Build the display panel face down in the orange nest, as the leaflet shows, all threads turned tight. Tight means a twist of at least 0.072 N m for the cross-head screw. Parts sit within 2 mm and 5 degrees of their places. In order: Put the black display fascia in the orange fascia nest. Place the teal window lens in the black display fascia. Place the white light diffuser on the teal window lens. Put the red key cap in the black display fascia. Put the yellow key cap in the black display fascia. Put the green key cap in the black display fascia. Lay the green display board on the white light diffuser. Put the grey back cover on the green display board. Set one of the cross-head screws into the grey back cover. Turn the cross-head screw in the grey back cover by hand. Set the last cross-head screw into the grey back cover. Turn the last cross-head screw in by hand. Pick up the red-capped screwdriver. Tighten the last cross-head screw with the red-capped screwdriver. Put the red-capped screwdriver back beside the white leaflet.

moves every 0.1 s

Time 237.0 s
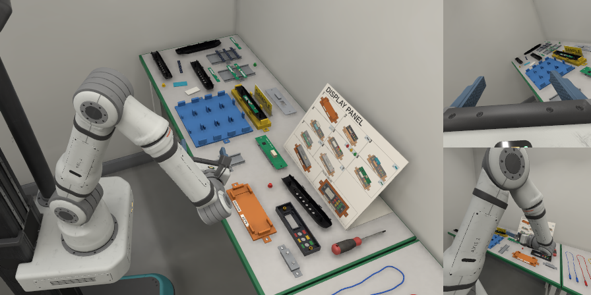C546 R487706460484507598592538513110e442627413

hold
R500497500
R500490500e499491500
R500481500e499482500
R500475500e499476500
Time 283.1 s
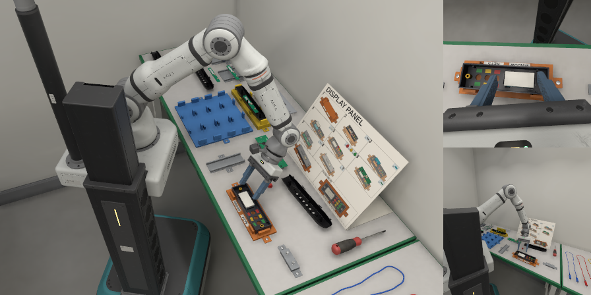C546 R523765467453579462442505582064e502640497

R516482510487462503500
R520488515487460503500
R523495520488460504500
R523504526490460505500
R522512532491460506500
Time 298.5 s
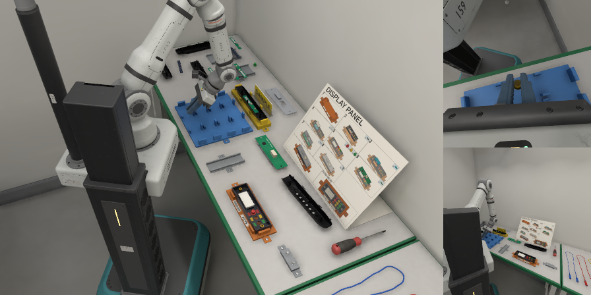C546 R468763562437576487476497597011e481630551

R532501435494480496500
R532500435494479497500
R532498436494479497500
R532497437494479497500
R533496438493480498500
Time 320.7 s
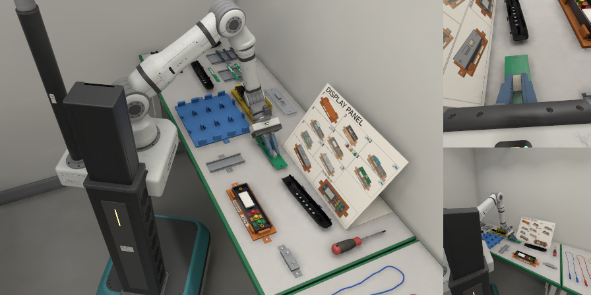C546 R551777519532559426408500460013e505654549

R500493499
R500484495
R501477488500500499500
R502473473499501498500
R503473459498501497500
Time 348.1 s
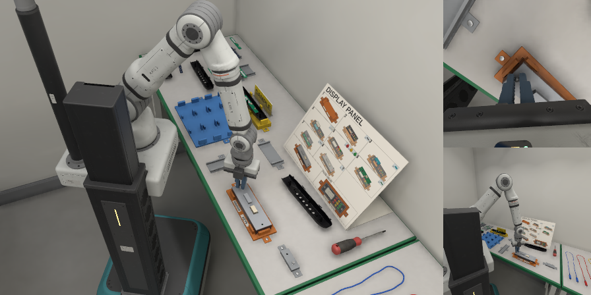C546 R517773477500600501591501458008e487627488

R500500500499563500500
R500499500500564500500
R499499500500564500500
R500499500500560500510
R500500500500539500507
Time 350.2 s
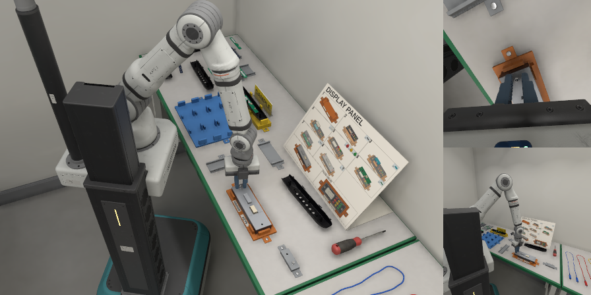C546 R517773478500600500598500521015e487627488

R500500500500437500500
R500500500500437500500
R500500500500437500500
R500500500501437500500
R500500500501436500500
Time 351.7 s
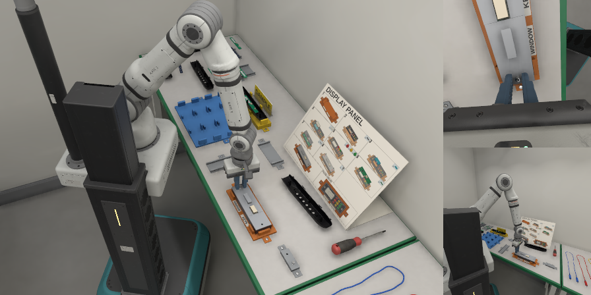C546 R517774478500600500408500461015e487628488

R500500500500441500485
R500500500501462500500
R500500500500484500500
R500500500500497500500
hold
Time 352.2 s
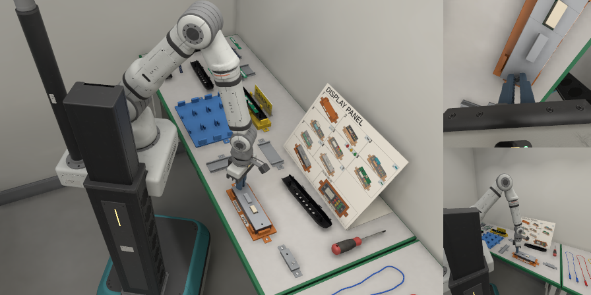C546 R517774478499600500444500417008e487628488

hold
hold
hold
R500500500500525500500
R500500500500550500500
R500500500500563500500
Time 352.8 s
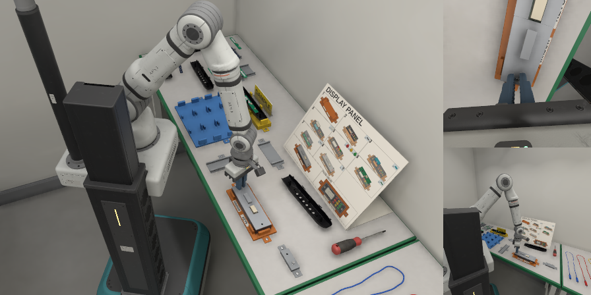C546 R517774477500600500420500440008e487628488

R500500500500563500500
R500500500500563500500
R500500500500563500500
R500500500500563500500
R500500500500563501500
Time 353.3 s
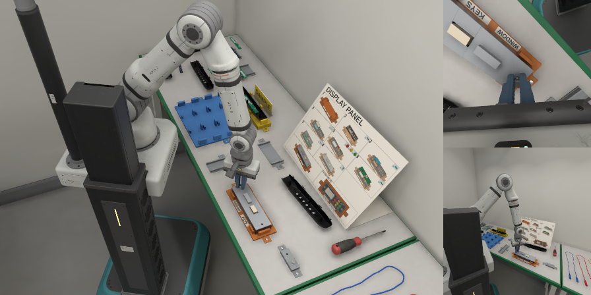C546 R517774477500600500411500545008e487628488

R500500500500564501500
R500500500500564500500
R500500500500564500500
R500500500500563500500
R500500500500563500500
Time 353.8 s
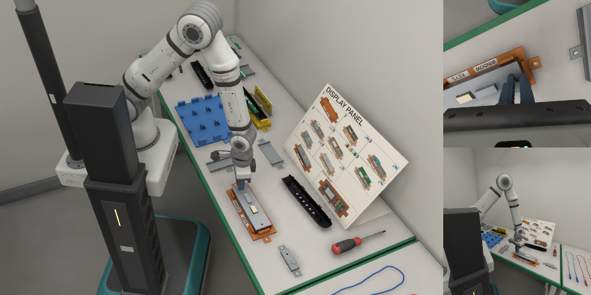C546 R517774477500600500501500600008e487628488

R500500500500563500500
R500500500500564500500
R500500500500564500500
R500500500500563500500
R500500500500563500500
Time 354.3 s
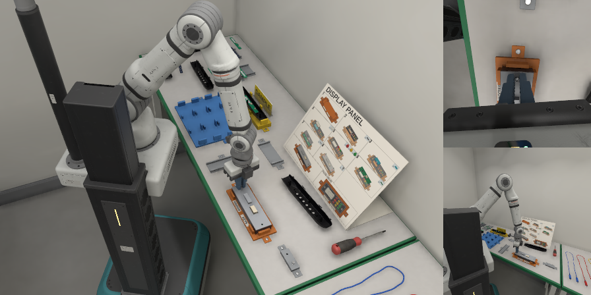C546 R517774477500600500590500543008e487628488

R500500500500563500500
R500500500500564500500
R500500501500564500500
R500500501500563500500
R500500500500563500500
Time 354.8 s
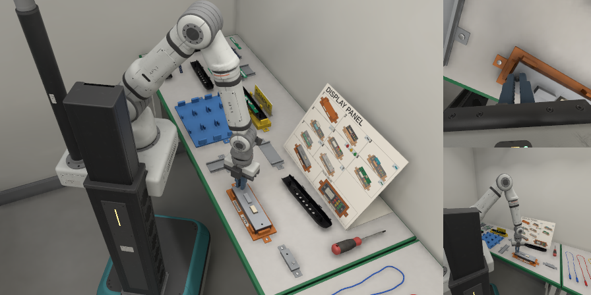C546 R517774478500600500579500438008e487628488

R500500500500564500500
R500500500500564500500
R500500500500559500510
R500500500500539500507
hold
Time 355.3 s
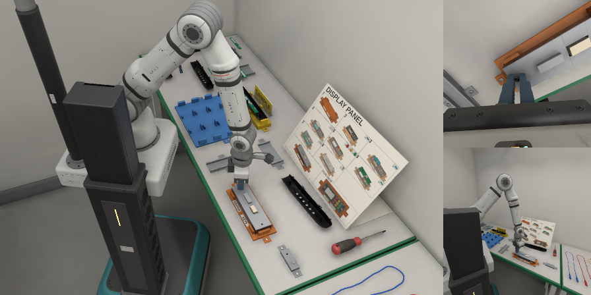C546 R517774478500600500492500400009e487628488

hold
hold
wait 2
R500500500500476500500
R500500500500451500500
R500500500500437500500
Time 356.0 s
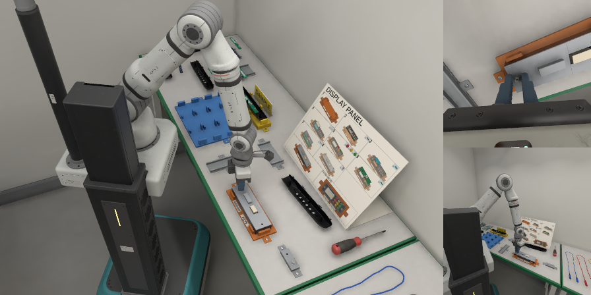C546 R517774477500600500521500402015e487628488

R500500500500436500500
R500500500500437500500
R500500500500437500500
R500500500500437500500
R499500500500436500500
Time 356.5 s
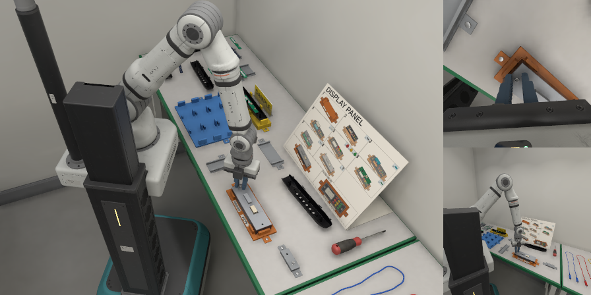C546 R517774477500600500597500476015e487628488

R500500500500436500500
R500500500500436500500
R500500500500437501500
R500500500500437500500
R500500500500437500500
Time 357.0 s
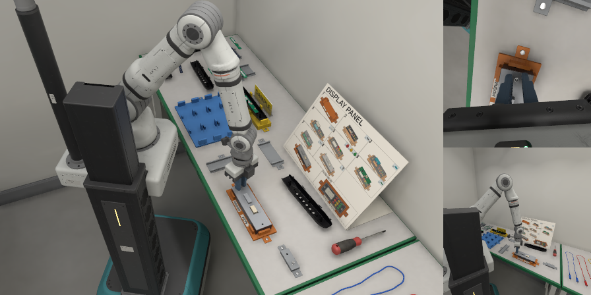C546 R517774477500600500564500577015e487628488

R500500500500436500500
R500500500500436500500
R500500500500437500500
R500500500500437500500
R500500501500436500500
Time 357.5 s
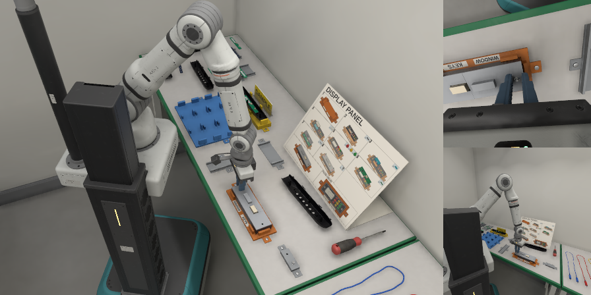C546 R517774477500600500459500591015e487628488

R500500500500436500500
R500500500500437500500
R500500500500437500500
R500500500500436500500
R500500500500436500500
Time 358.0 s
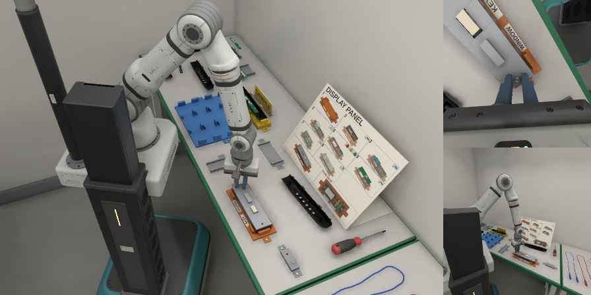C546 R517774477500600500400500503015e487628488

R500500500500437500500
R500500500500437500500
R500500501500440500485
R500500500500461500500
hold
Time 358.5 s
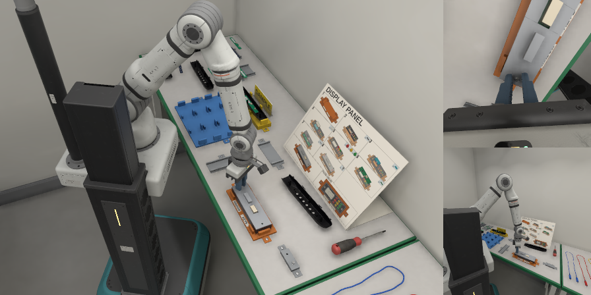C546 R517774478500600500442500418014e487628488

hold
R500500500500500500500
hold
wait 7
R500500500500525500500
R500500500500549500500
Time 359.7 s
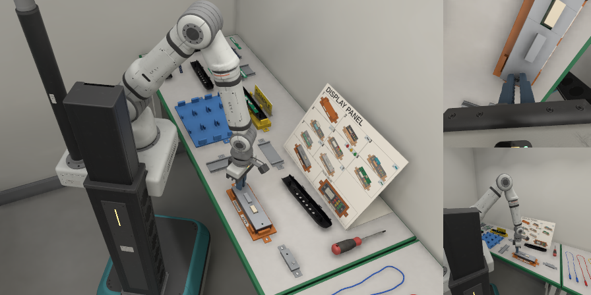C546 R517774477500600500435500424008e487628488

R500500500500562500500
R500500500500563500500
R500500500500564500500
R500500500500563500500
R500500500500563500500
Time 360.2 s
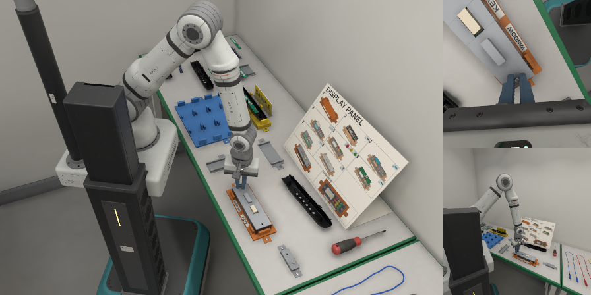C546 R517774477500600500403500523008e487628488

R500500500500563500500
R500500500500564500500
R500500500500564500500
R500500500500563500500
R500500500500563500500
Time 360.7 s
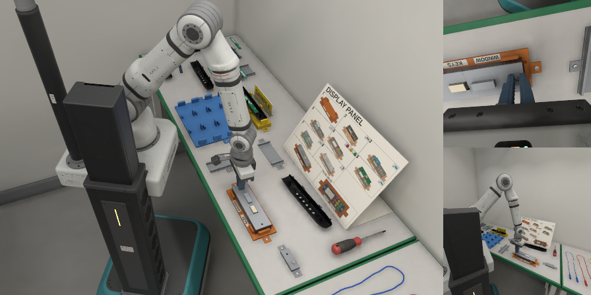C546 R517774477500600500478500597008e487628488

R500500500500563500500
R500500500500564500500
R500500500500564500500
R500500500500563500500
R500500500500563500500
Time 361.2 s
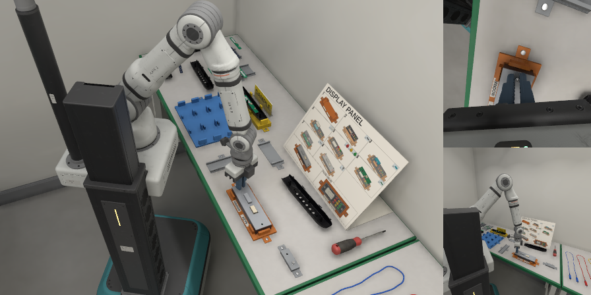C546 R517774477500600500578500563008e487628488

R500500500500563500500
R500500499500564500500
R500500499500564500500
R500500500500563500500
R500500500500563500500
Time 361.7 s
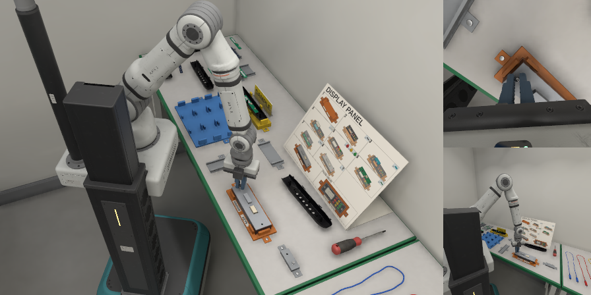C546 R517774477500600500591500458008e487628488

R500500500500563500500
R500500500500564500500
R500500500500563500500
R500500500500559500510
R500500500500539500507
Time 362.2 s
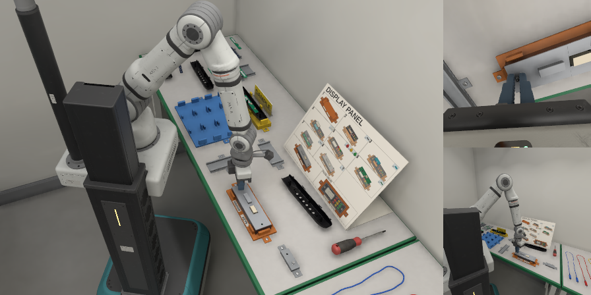C546 R517774477500600500505500400010e487628488

hold
R500500500500503500500
hold
hold
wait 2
R500500500500475500500
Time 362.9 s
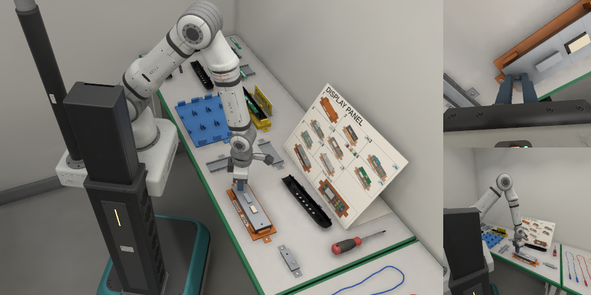C546 R517774477500600500490500400015e487628488

R500500500500451500500
R500500500500438500500
R500500500500437500500
R500500500500436500500
R500500500500436500500
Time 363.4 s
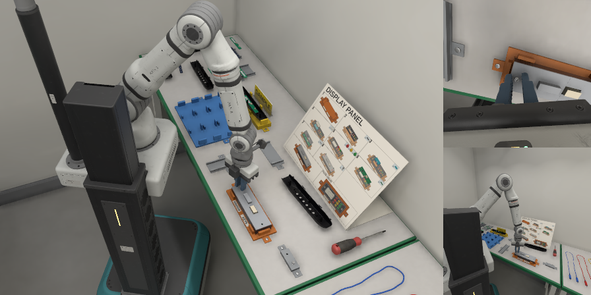C546 R517774477500600500578500437015e487628488

R500500500500437500500
R500500500500437500500
R500500500500437500500
R500500500500436501500
R500500500500436501500
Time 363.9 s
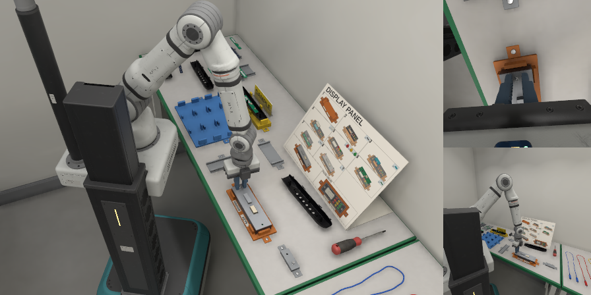C546 R517774477500600500591500542015e487628488

R500500500500437500500
R500500501501437500500
R500500501501437500500
R500500500500437500500
R500500500500436500500
